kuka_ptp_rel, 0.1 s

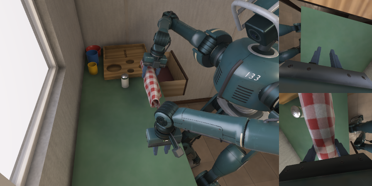R joints 123 83 -111 139 -90 90 -19, 330 -307 966, 22 -5 -98, -94 27 -22, 56. L joints 118 19 -122 93 -63 69 -45, 475 78 934, 0 0 -100, 96 -27 0, 30. Torso joints 338. Base. Camera 691 351 1544, -31 -66 -69, -91 41 1

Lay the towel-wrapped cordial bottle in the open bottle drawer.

R: PTP_REL {A1 0.16, A2 5.67, A3 1.29, A4 0.71, A5 0.16, A6 2.92, A7 -4.59}
R: GRIP(46.5)
